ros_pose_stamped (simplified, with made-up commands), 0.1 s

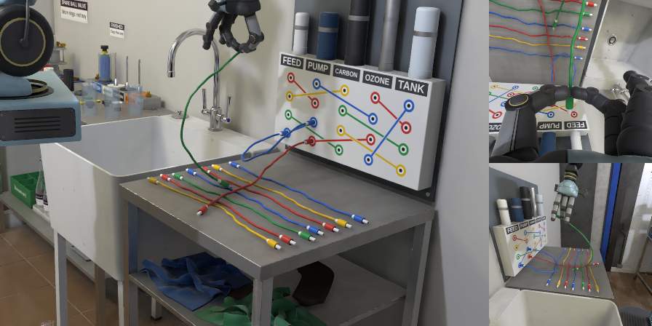R 649 215 1213, 14 16 -98, -35 93 10, 0, tips 0 -13 159, 30 101 172, 0 10 161, -30 102 172. Base. Camera -33 -1335 1436, 40 87 -30, 91 -40 5
pose: {position: {x: 0.6494, y: 0.2146, z: 1.2131}, orientation: {x: -0.173, y: 0.979, z: 0.066, w: 0.082}}
gripper: {position: 0.0000}
thumb: {thumb_x: 0.0000, thumb_y: -0.0126, thumb_z: 0.1586}
index: {index_x: 0.0303, index_y: 0.1014, index_z: 0.1725}
middle: {middle_x: 0.0000, middle_y: 0.0097, middle_z: 0.1610}
ring: {ring_x: -0.0303, ring_y: 0.1022, ring_z: 0.1722}
base: {forward: 0.0000, left: 0.0000, turn_left: 0.000}

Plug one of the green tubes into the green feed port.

pose: {position: {x: 0.6686, y: 0.2408, z: 1.1579}, orientation: {x: -0.176, y: 0.980, z: 0.064, w: 0.061}}
thumb: {thumb_x: 0.0000, thumb_y: 0.0053, thumb_z: 0.1455}
index: {index_x: 0.0303, index_y: 0.1000, index_z: 0.1733}
middle: {middle_x: 0.0000, middle_y: -0.0183, middle_z: 0.1399}
ring: {ring_x: -0.0303, ring_y: 0.1015, ring_z: 0.1730}
